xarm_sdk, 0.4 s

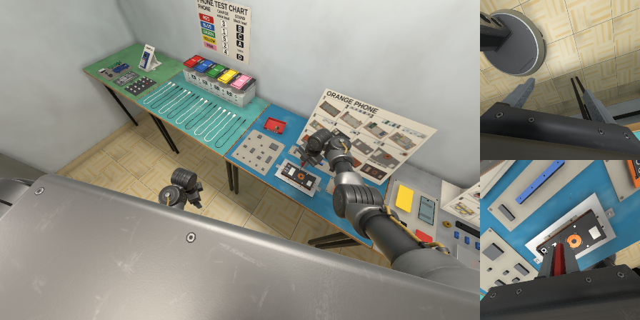R 607 -195 94, 0 0 -100, -68 -73 0, 16. L 309 287 64, 0 0 -100, 80 60 0, 94. Base. Camera 114 18 841, 50 13 -86, 26 -97 0
right.set_servo_cartesian([607.3, -194.8, 93.6, 179.9, -0.2, -43.1])
right.set_gripper_position(123)
left.set_servo_cartesian([308.6, 287.4, 63.6, 179.9, 0.1, 127.2])
left.set_gripper_position(728)
base.move(0.0, 0.0, 0.0)

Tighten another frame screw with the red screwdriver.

right.set_servo_cartesian([609.8, -194.8, 90.4, 180.3, 0.0, -93.5])
right.set_gripper_position(3)
left.set_servo_cartesian([309.2, 287.3, 63.4, 179.9, 0.0, 127.2])
